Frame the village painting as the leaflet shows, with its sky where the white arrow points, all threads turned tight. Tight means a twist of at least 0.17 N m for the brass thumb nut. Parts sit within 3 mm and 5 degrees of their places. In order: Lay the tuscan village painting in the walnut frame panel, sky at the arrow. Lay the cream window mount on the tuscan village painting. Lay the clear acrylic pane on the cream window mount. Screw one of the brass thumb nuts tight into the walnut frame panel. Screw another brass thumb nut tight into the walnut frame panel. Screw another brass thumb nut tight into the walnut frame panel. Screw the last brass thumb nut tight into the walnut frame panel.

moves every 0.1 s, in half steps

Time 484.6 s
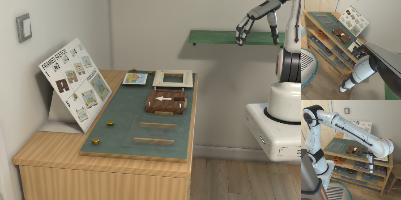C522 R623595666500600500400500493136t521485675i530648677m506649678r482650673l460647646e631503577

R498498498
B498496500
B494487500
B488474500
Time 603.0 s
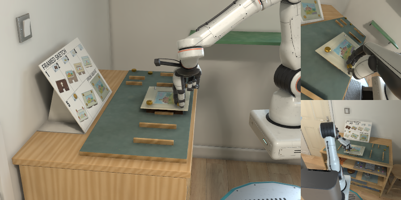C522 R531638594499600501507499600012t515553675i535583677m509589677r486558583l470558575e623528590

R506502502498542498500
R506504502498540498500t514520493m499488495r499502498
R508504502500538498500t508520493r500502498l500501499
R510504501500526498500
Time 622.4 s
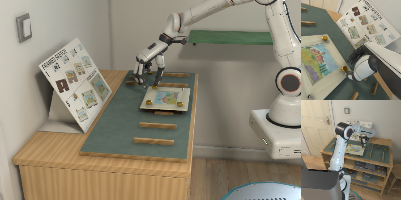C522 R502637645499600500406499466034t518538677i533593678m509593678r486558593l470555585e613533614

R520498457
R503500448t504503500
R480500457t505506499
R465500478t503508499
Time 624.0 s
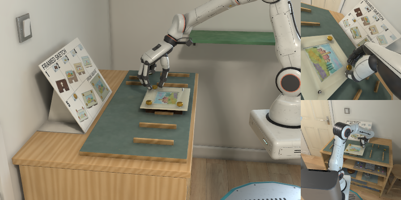C522 R506638643499600500406499466032t522540676i533593678m509593678r486558593l470555585e617531612

R502500500
hold
Rt500502500i500498500m500498500
R504500500t500504500i500496500m500496500
R506498502m500496500
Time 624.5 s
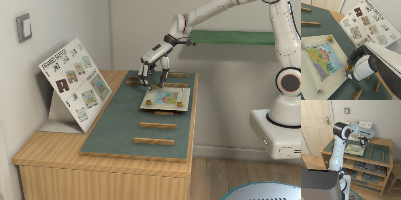C522 R506638643500600500406500466029t522541676i533591678m509591678r486558593l470555585e617531612

Rt500504500i500496500m500496500
Rt500504500i500496500m500496500
Ri500496500m500495500
R502500500500502500500t500504500i500496500m500501500
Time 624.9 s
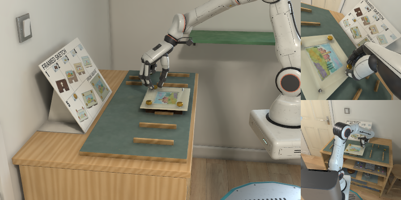C522 R506638643500600500406500466021t522545676i533587678m509588678r486558593l470555585e617531612

R502500500500516500500t499504500i500496500m500501500
R502498498500530500500i500501500
R502500498502538502500t501504499i499497499m500496499
R502500498502538502500t503515495i498492497m499490497r500500497l501501497
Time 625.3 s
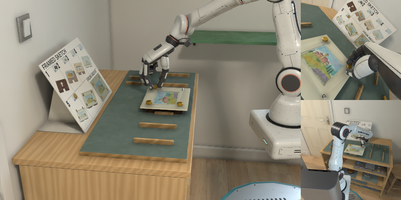C522 R506638643500600499401500484018t520548677i534586678m509588678r486558593l470555585e620530609

R502500498502538500500t504526490i498486495m499485494r500500496l501501496
R502498498502536500500t504528489i498485495m499484493r500500496
R502498500502536500500i498485495m499484493r500500496l501501496
R502498500502536500500r500500496
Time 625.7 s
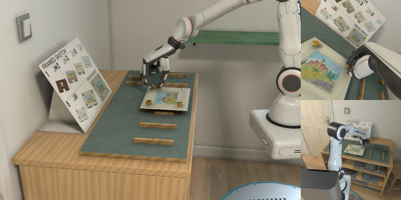C522 R507638643500600499401500512012t520551675i534583677m508587678r486557589l470556580e624529605

R502498500502534500500t506526490r500501496l501501497
R502498500500532500500r500501496l500501497
R502498500500532500500
R502498500500532500500t509526490m500483493r500501496l500501497
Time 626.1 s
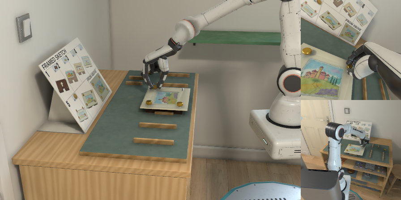C522 R506638643499600499407500536011t517552675i535581677m508587678r486558584l470558576e626528603

R502498502502534498500
R502498502500536498500t512526491i496489496r500501497l500501497
R504498500500538498500t513526490r499501497
R504498500500540500500
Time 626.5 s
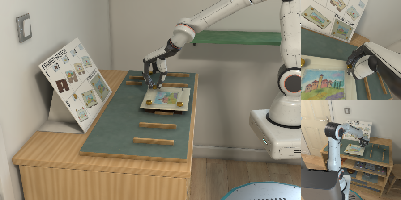C522 R506638642499600499419500558011t515552675i534581677m509588678r486559581l469559573e625528602

R502498502502540500500t515526490i496488495m499482492r499502498
R502500502502540498500
R502500502502540498500t503525491
R504500502500538498500t498522492
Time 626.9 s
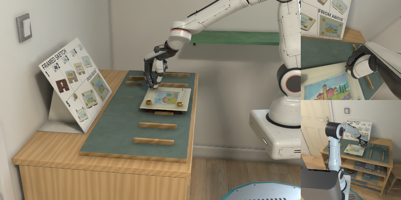C522 R506638642499600500439499580000t534563672i532579676m508586678r485561579l469559572e622529601

R508500500500538498500t492514494m500485493
R508502500500538498500
R508506500500538496500t492514494m500485493
R510506499500540496500i499490497
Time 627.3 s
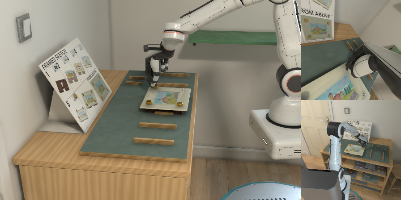C522 R505637643498600500461499592000t533563672i532579676m508585678r485561579l469559572e616530601

R510506499500536496500m500485494
R510508499498522496500
Rt492517493i499489496m500484494
R510508497
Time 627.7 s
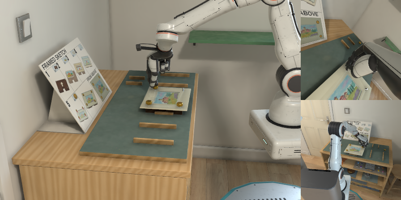C522 R505637643498600500480499598000t533562672i533578677m509585678r485561579l469559572e612532600

hold
Rt494512495i498493497m499488495
R510504497t498504499i499498499m499496499
R510500497498496498500t500499500i500501500m500501500
R508496496500482498500t499498500i500501500m500501500
